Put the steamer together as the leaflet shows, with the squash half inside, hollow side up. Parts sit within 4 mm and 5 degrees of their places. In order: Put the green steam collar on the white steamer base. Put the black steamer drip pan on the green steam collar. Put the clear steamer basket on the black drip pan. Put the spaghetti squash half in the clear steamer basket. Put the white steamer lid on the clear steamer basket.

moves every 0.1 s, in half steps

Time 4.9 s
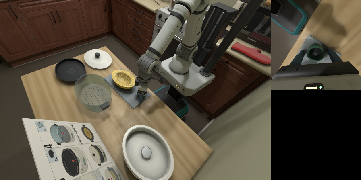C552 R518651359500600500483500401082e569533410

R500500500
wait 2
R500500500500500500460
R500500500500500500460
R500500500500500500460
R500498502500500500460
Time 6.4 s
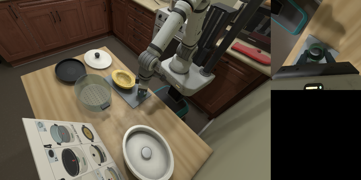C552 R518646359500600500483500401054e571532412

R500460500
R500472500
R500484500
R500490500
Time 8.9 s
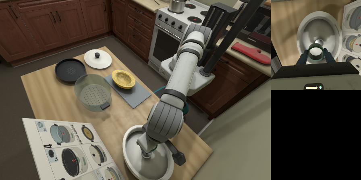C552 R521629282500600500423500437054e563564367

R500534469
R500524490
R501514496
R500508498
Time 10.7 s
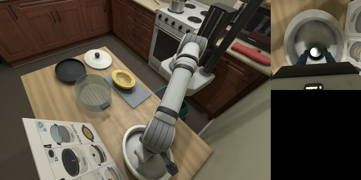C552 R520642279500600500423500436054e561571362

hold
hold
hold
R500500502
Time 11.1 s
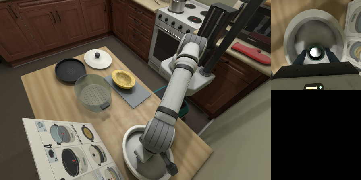C552 R520642279500600500423500436070e561571362

hold
hold
hold
R500476500
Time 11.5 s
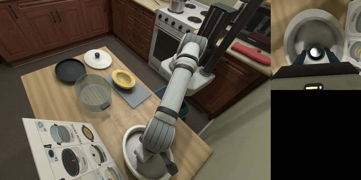C552 R520642279500600500423500436070e561571362

R500454502
R499442506
R492444514500502500500
R474454536
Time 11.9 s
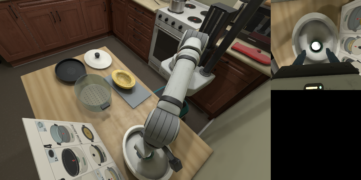C552 R518630281500600499422499437070e561568364

R454464558500504500500
R441478575500506500500
R436486582500508500500
R435490586502508500500
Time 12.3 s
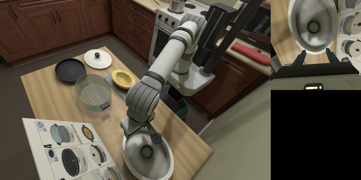C552 R506625298500600499419499441070e558559374

R433494586502508500500
R433498586500508500500
R433498586500508500500
R435498586500510500500
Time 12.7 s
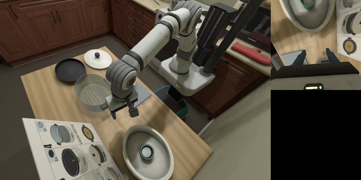C552 R491625317500600499416500446070e553552385

R435500584500510500500
R433500584502510500500
R433500584502510500500
R433500584500510502500
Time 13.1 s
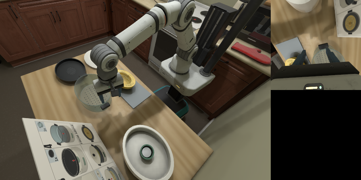C552 R477625335501600499412500453070e548550394

R433500586500510502500
R435500586500510500500
R435502584500510500500
R433500584502510500500
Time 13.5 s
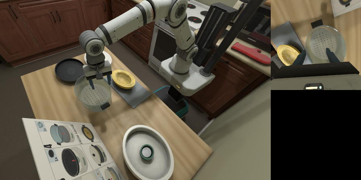C552 R463625354500600499409500459070e542549402

R433500586502510500500
R433502584500510500500
R435504584500508500500
R435504584500508502500
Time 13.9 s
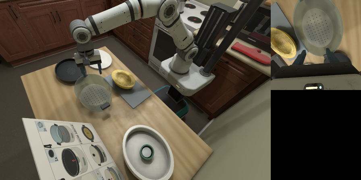C552 R448626373501600499406500466070e534553409

R433508584500508502500
R433514584500508500500
R435520584500508500500
R440530579502506500500
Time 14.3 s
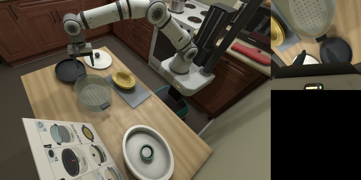C552 R434629391501600499404500471070e525559416

R446536570502506502500
R461540548
R477536529
R492526514
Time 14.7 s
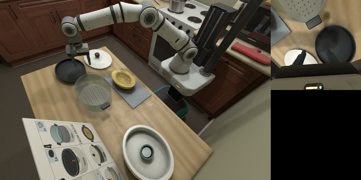C552 R427637401500600500404500473070e518566420

R499516504
R500508502
R500504500
hold
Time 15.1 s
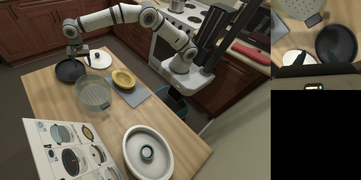C552 R427639401500600500404500473070e517566420

hold
hold
R503522504500500500460
R503544507
R503548506
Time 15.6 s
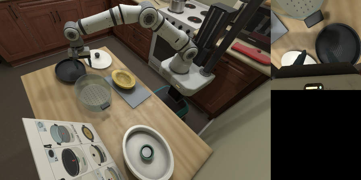C552 R427643401500600500404500473068e517567420

R500540502
R500528500
R500516500
R500506500
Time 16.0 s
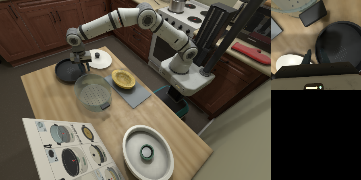C552 R427651402500600500404500473030e516568420

R502504500
hold
hold
hold
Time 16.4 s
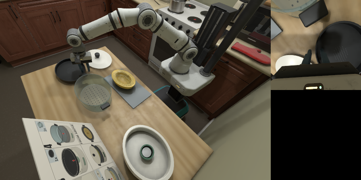C552 R428651402500600500404500473030e516568420

hold
R500498500498500500470
hold
R500500502
hold
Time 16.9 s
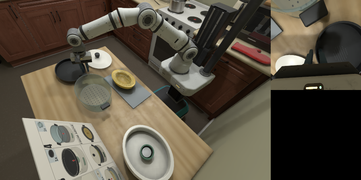C552 R428651402500600499404500473015e516568420

hold
hold
R500496500
R500480500
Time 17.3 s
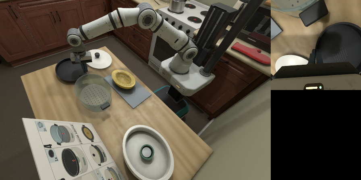C552 R428651402500600499404500473003e516568420

R500460500502500500500
R502452500
R502456500
R500470500
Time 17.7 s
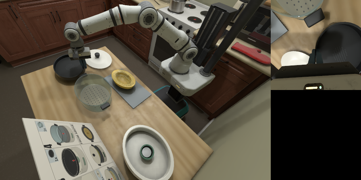C552 R428643402501600500404501473003e517566420

R500480500
R500490500
R500492500
R500496502500500502500
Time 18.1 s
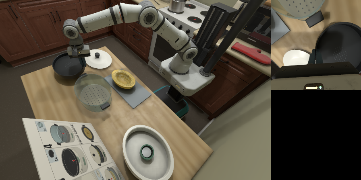C552 R428640402501600500404501473003e518566420

hold
R500498500
hold
R500494500
R498472502
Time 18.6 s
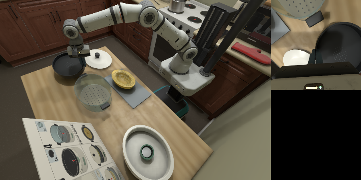C552 R428640402500600500404500473003e518566420

R498446502
R510430490
R529428472
R551438447
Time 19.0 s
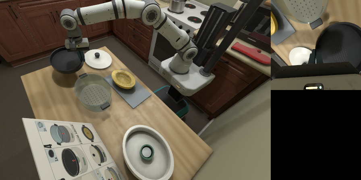C552 R429629400500600500404500473003e521562420

R566452432
R573468425
R576480422498498502500
R578490420
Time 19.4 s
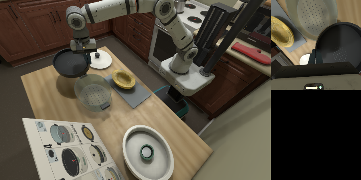C552 R445620383500600500404500473003e533551414

R578496422
R576500420
R576500420
R578500420
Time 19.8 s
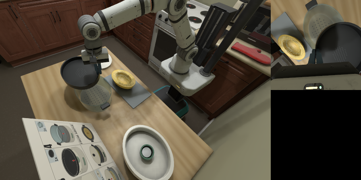C552 R462620365499600500404499473003e544545409

R578502422
R578502422500498500500
R578502420
R576502420
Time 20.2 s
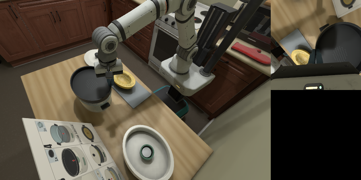C552 R479620348500600500404500472003e552542403

R576502422
R576500422498498502500
R578500420
R578502420
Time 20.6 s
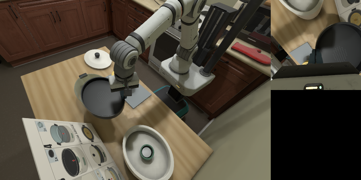C552 R496621330499600500404499471003e559542397

R576502420
R576502420
R578502422
R578504422
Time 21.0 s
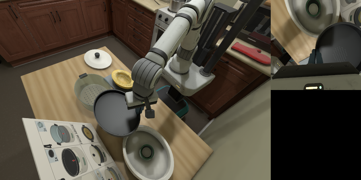C552 R512622312499600500404499471003e564544388

R576504420
R576504420498498500500
R576506420
R576506422
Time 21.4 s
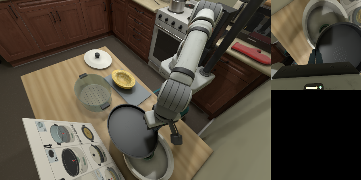C552 R529623295499600500405499470003e569550378

R573510425498500502500
R558510440
R539510458
R520508476
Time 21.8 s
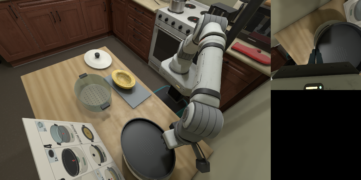C552 R542626281499600499405498470003e573556369

R512506488
R505502495
R500502498
hold
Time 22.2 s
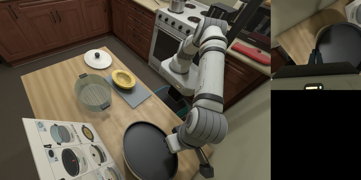C552 R543627279499600499405499470003e574558368

hold
hold
hold
hold
R500510502
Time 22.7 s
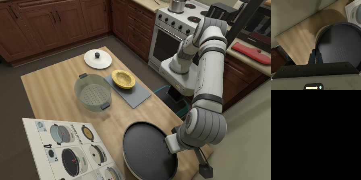C552 R543627279499600499405499470003e574558368

R501522504500498500500
R500522502
R500514500
R500506502
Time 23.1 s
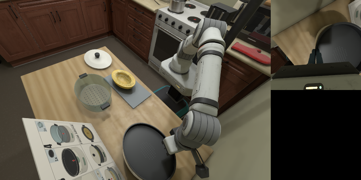C552 R543632280499600499405499469003e574558367

R500502502
hold
hold
R500500500500500500523
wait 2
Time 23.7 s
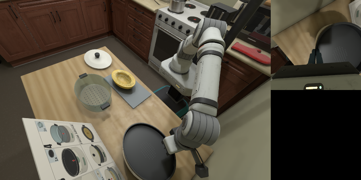C552 R543632280500600499405499469005e574558367

hold
hold
hold
hold
hold
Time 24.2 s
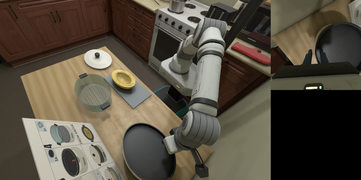C552 R543632280499600499405499469026e574558367

R500478500
R499458504
R491454516500498500500
R477462529
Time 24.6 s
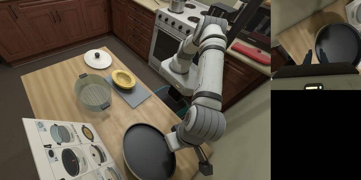C552 R542625281499600499405499469026e574556369

R457470551500496502500
R440480571500492502500
R432488580500490502500
R428496581498490502500
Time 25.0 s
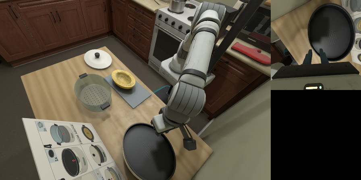C552 R531621295498600498407498464026e571548379

R430498581498490502500
R430500581500488502500
R430502581500488502500
R428504581501488504500
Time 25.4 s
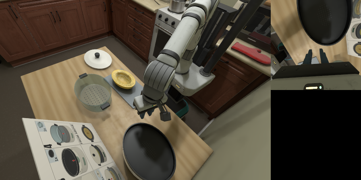C552 R517621310497600497410496457026e567542391

R428504581501488504500
R430506579498488502500
R430506581498488502500
R431504583501488504500
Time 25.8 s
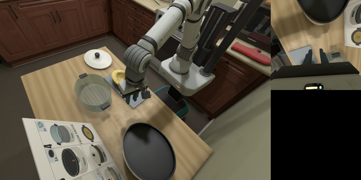C552 R502622328496600496414494449026e563539400

R430506581501488504500
R430508579500490502500
R430508581498490502500
R430508579498490502500
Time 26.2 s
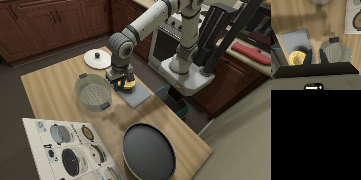C552 R485624348494600495419492441026e558538407

R434510578500492502500
R436514571500494502500
R452514556
R469510539
